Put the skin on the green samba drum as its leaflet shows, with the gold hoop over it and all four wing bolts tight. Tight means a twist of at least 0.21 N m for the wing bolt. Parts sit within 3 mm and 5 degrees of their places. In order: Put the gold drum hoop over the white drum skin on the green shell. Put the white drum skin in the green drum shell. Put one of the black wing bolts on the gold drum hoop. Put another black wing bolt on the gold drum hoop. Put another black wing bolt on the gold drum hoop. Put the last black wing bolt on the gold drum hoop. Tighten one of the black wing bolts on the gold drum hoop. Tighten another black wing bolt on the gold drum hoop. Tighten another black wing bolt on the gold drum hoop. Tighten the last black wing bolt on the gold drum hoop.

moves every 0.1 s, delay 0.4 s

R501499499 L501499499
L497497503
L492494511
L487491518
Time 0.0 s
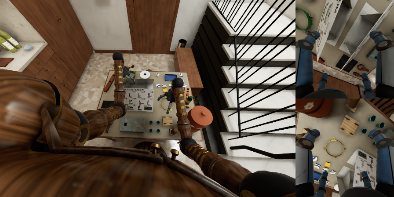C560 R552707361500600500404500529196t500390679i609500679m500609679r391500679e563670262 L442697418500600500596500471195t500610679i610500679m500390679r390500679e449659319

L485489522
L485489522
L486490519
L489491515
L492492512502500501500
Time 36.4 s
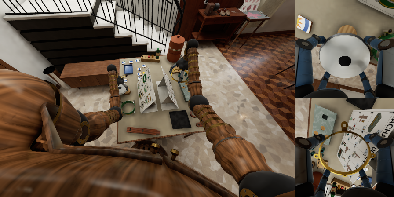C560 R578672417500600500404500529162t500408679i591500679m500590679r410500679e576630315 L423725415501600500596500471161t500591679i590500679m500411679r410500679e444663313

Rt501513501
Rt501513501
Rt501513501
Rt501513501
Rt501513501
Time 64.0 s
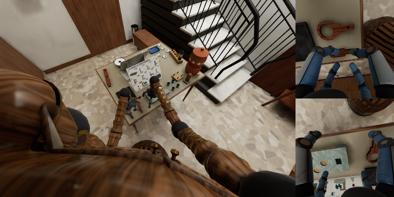C560 R513725382499600500406500533191t500395679i605500679m500605679r395500679e549659283 L458725353500600500594500467054t500537679i537500679m500463679r463500679e438675250

B555465513
B555465513
B555466513
B555466513
B554467513
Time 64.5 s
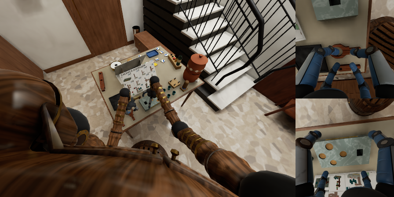C560 R513725382499600500406500533191t500395679i605500679m500605679r395500679e548659282 L458725352500600500594500467054t500537679i537500679m500463679r463500679e438675249

B553468513
B552468512
B550469512
B548470512
B546472511
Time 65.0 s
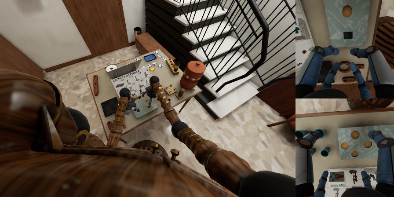C560 R513725382499600500406499533191t500395679i605500679m500605679r395500679e548659282 L458725352500600500594500467054t500537679i537500679m500463679r463500679e438675249

B543473510
B540475509
B537477509
B534479508
B530481507
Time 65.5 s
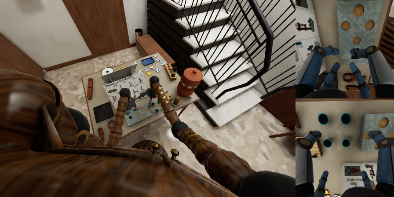C560 R513725382499600500406499533191t500395679i605500679m500605679r395500679e548659282 L458725352500600500594500467054t500537679i537500679m500463679r463500679e438675249

B527483507
B523486506
B519488504
B515491503
B511493503
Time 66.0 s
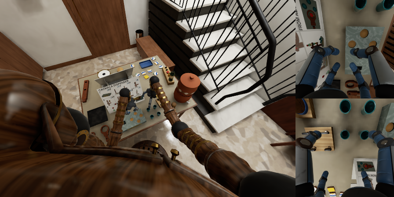C560 R513725382499600500406499533191t500395679i605500679m500605679r395500679e549659283 L458725352500600500594500467054t500537679i537500679m500463679r463500679e438675250

B507496502
hold
hold
hold
R500499486t500506499i494500500m500494500r506500500
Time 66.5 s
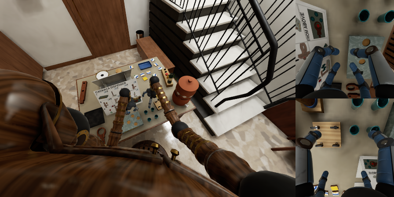C560 R513725382499600500406499533191t500395679i605500679m500605679r395500679e550659284 L458725352500600500594500467054t500537679i537500679m500463679r463500679e439675250

R500499472t500511499i489500500m500488500r512500500
R500499459t500511500i488500500m500488500r512500500
R501499452t500508500i489500500m500488500r512500500
R504499448t500505500i488500500m500488500r512500500
R508498448t500504500i488500500m500487500r512500500 L502499500
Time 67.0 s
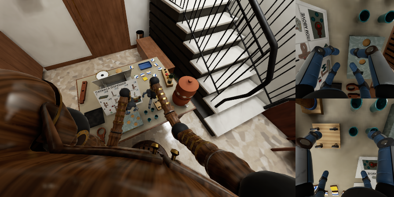C560 R513725378499600500406499533183t500399679i601500679m500601679r399500679e551660283 L458725352500600500594500467054t500537679i537500679m500463679r463500679e441675251

R512497449t500506500i488500500m500488500r512500500 L512499504
R516497449t500508500i488500500m500487500r512500500 L524499510
R521497451499500499500t500509500i488500500m500488500r512500500 L535499515
R524498452t500509500i488500500m500488500r512500500 L542499518
R523499454t500509500i488500500m500488500r512500500 L546499519
